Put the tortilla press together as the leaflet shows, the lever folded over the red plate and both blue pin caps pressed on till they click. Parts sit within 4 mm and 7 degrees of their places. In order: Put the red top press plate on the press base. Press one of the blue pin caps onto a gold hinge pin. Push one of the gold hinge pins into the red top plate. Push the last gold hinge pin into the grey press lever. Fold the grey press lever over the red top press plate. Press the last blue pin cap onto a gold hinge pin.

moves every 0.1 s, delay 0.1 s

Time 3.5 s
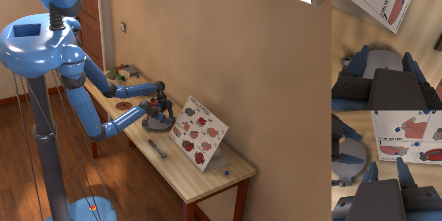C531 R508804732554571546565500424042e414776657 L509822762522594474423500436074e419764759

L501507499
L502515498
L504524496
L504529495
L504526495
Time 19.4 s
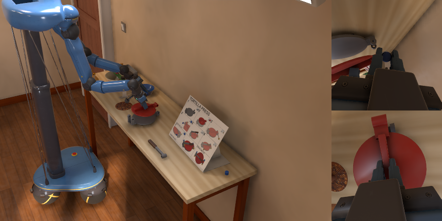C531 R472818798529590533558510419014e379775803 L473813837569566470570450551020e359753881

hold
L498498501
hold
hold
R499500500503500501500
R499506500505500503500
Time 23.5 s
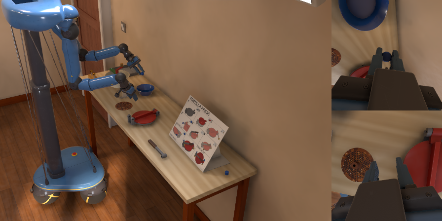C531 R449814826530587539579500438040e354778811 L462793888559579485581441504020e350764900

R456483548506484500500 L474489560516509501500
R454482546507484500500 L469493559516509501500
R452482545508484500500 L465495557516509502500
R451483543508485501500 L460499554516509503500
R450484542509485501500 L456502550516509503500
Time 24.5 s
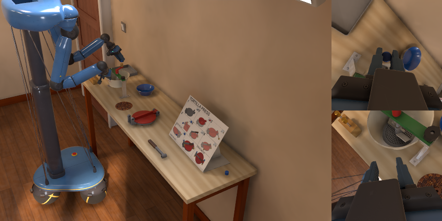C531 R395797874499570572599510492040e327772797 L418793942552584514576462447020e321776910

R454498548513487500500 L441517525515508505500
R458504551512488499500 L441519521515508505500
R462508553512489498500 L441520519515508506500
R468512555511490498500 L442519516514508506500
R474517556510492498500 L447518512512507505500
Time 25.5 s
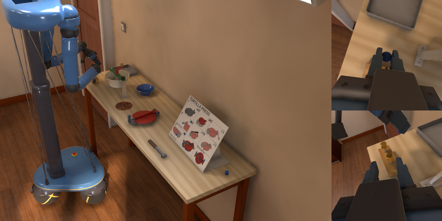C531 R363808926475543587596500527040e352777798 L369808958545582535562499422020e282775888

hold
hold
hold
hold
hold
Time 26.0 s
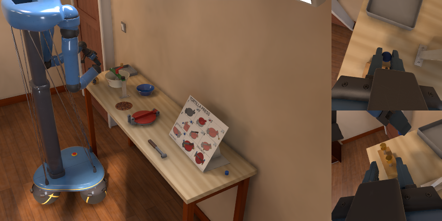C531 R363809927475543587596500527040e353778801 L369808957545582535562499422020e282775888

R501501500 L501500500
R502501500 L502501500
R501501500
hold
hold
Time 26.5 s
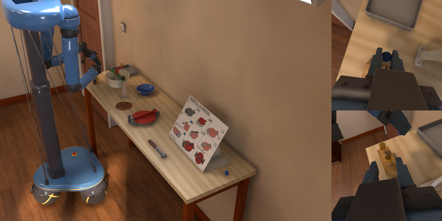C531 R363809928475543587596500527040e353778801 L370808957545582535562499422020e282775888

R499504505
R498510512501500500500
R496515519
R495519523
R495516522
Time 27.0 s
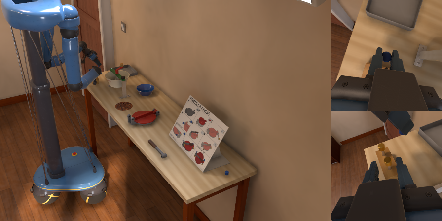C531 R362814934475542587596500527040e354778805 L370808957545582535562499422020e282775888

R495512518500500499500
R496507512
R498503507
R499501503
hold
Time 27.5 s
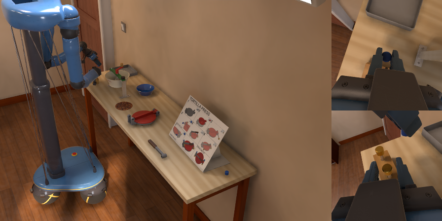C531 R360819942475542587596499527040e357778814 L370808957545582535562499422020e282775888

R500500500
R500500500500500500460
hold
hold
hold
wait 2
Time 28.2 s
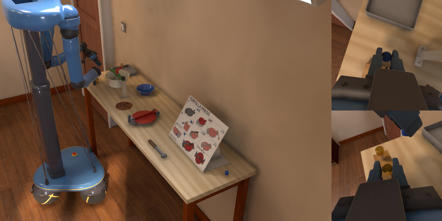C531 R360820942475542587596499527021e357778814 L370808957545582535562499422020e282775888

hold
hold
R500495500 L505495503
R500489500 L512489507
R501481500 L522481513501501500500
R501474499 L531474518
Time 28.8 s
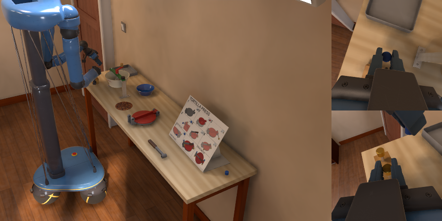C531 R360817941475542587596499527021e357778814 L372806959545582535562499422020e285776890

R502468497500501502500 L537469522500501500500
R504465492499503504500 L539467524500502500500
R510464480497507507500 L538468522
R516464469495511510500 L534471519500501500500
R522464461494513513500 L525477514501501500500
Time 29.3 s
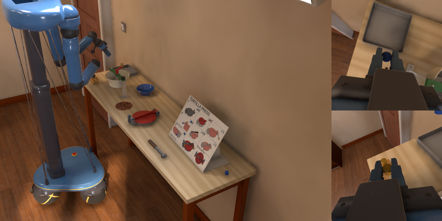C531 R362800937478543587597506522021e355778808 L392790971546582534560500420020e307778908

R526465456494515515500 L515485508
R531468454494517516500 L506493504
R535471454494518517500
R538475454494518517500
R541480455494519517500 L500500500
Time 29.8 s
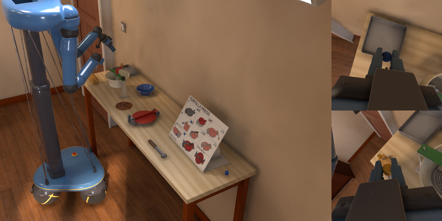C531 R378782913490549587594534491021e348777795 L399783975546582535559501420020e317776915

R544484456495520518500
R547487457495520518500
R549492458496521518500
R551496458496522519500
R552501460497523519500
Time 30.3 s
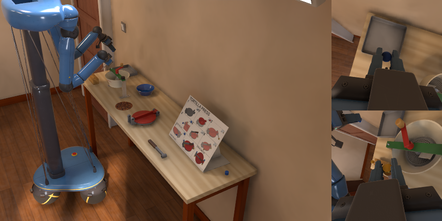C531 R403774889504557582567559456021e341776800 L399783975546582535559500420020e317776914

R553507461497524519500
R553513464498524520500
R552517467499525520500
R549523471499525519500
R546528475499525519500
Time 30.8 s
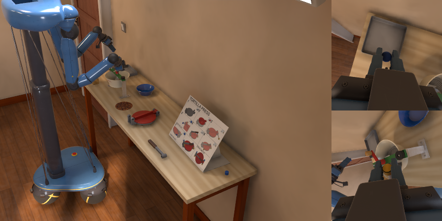C531 R431778868517564575516573434021e352778810 L399783975546582535560500420020e317776914

R541534479500526519500
R537539483501526518500
R532542488501525517500
R525542493501523516500
R517533497501517511500
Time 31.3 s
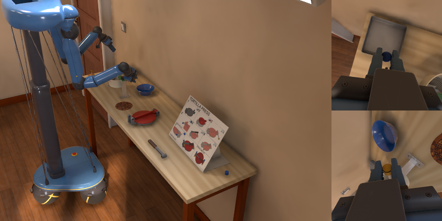C531 R452798858526572564459568440021e361778811 L399783975546582535560501420020e317776914

R510522499501511507500
R504512500501506503500
hold
hold
R500499500
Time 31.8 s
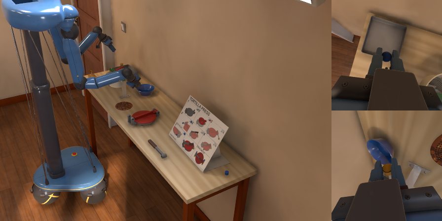C531 R458808857529574560440563450021e363778811 L399783975546582535560501420020e317776914

hold
hold
B500498500
B501491500
B502482500
B504473500
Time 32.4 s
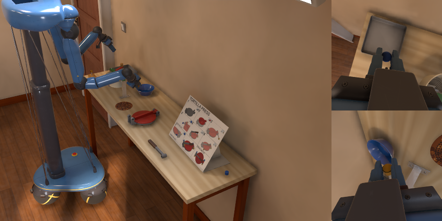C531 R458808857529575560441563450021e364778810 L400783975546582534559500420020e318776913

B505464499
B505456499
R502501497 B506450499
B507445499
B507442499
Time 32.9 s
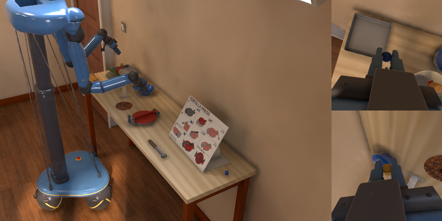C531 R472808839529574560440563451021e376778793 L414783957546582534559500419020e331776897

B507440499
B508439499
B508439499
B508441499
B507445499
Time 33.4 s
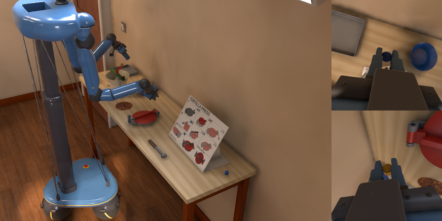C531 R492808812529574560440563451021e397778767 L435783930546582534559501419020e351776870

B506450499
B505456500
B505464500
B503472500
B502481499
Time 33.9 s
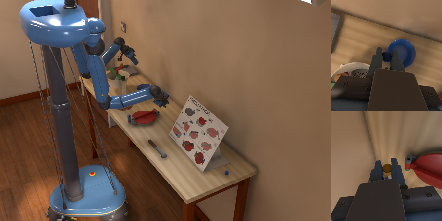C531 R509808790529574560440563451021e413778746 L451783909546582535559501419020e368776849

B501491500
hold
hold
hold
hold
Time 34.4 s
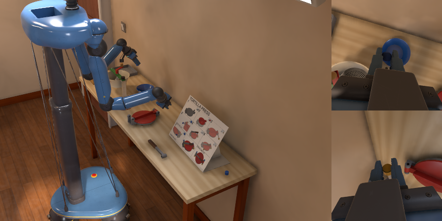C531 R511808787529574560440563451021e416778742 L454783905546582534559501419020e371776845

hold
R502501498500500501500 L501500497
R503506497499500504500 L502503493496497501500
R505514495497501508500 L503508487491494501500
R506527494493501514500 L506515476485489502500
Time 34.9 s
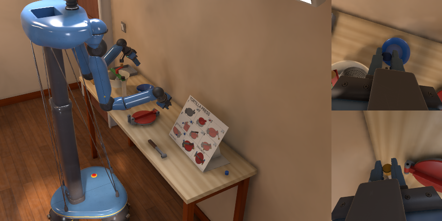C531 R512810786527576560438561450021e417778742 L454784904545583533560499420020e371776845

R503538493491500520500 L510520465479485504500
R496544498491499523500 L512522459476483504500
R490544503492499523500 L513523455474483504500
R489534505493499517500 L512523455473482504500
R491521505496499511500 L512522455473482504500
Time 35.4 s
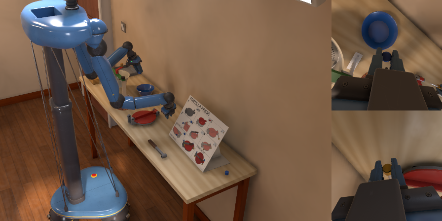C531 R511830785497588547422528443021e434775745 L460795885534593510580476445020e376775845

R494509503498499505500 L512521455474482504500
L512521455474481504500
R500499500 L513521455473481504500
L514520455473482504500
L515520455473482504500
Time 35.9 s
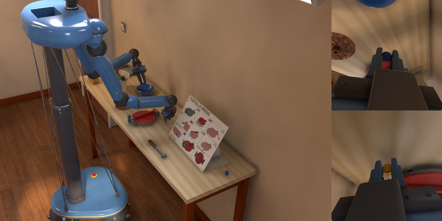C531 R509836786488589543421517441021e438773746 L467807861529592474594468492020e379774845

L516520456474481503500
L516519457474481503500
L515518457474481503500
L514517459474481503500
L514516463477483503500
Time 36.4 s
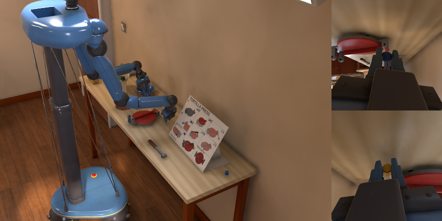C531 R509836786488589543421517441021e438773746 L476818836538574444591483538020e379775842

L511512473483487502500
L507508483489491501500
L503504492494495500500
hold
hold
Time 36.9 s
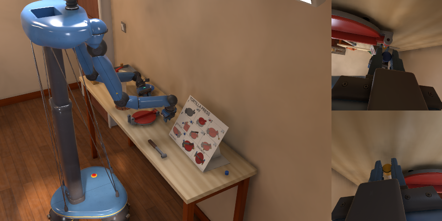C531 R509836786488589543421517441021e438773746 L481824823548558434581500559020e377775840

hold
hold
hold
L500499500
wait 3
R498499502501500501500
R496499505502500502500
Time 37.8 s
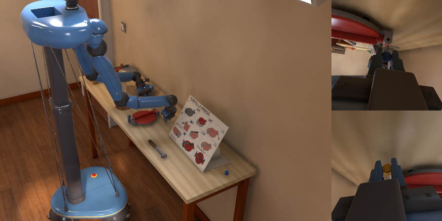C531 R509836786488589543421517441021e438773746 L481824823549557434581500559020e377775840

R495499507
R494499508501500501500
R494499508
R495500506501500500500
R497500503
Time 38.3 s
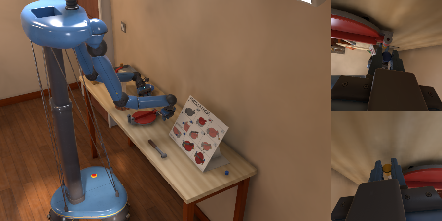C531 R506836790486588545420517442021e437774747 L481824823549557434581500559020e377775840

R499499501
hold
hold
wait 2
R499499500
hold
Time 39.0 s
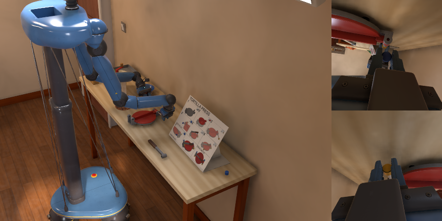C531 R506836791486588546421517442021e437774747 L481824823549557434581500559020e377775840

hold
hold
R497498503500500500500 L499505500
R495498507 L499511501
R491499512500500500500 L499518502
R488499516 L499522502
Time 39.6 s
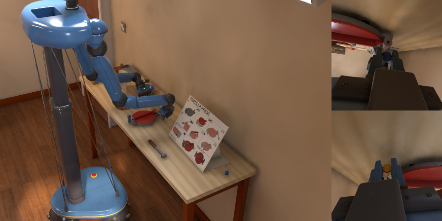C531 R505836792486588545420517442021e435774747 L481826823548557434581500559020e377775841

R487499518500500500500 L499520502
R487499518 L500514502
R489499514 L499507501500501501500
R492499510
R495499506
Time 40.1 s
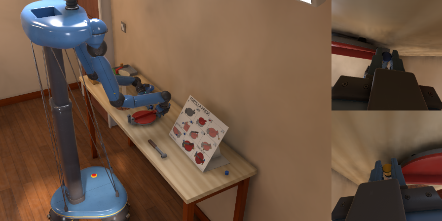C531 R498836801487588545420517442021e431775748 L481835824548557434581500559020e381774842

L500499499
hold
hold
R499499499500500500510
hold
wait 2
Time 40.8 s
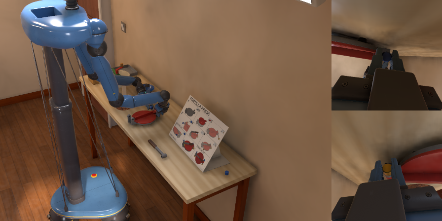C531 R497836803487588545420517442021e430775749 L481835824547558433581501558020e381774842

hold
hold
R501500499
R504500496
R506500492
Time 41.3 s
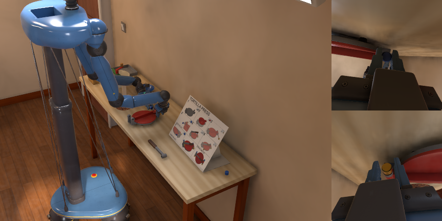C531 R497835802487588545420517442031e430775749 L481835824547558433581501558020e381774842

R507500490
R506500490
R504499494
hold
hold
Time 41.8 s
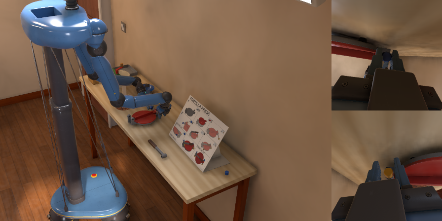C531 R500835798486588545420517442031e432775748 L481835824547558433581501558020e381774842

R500500500500500500469
R500500500
hold
hold
hold
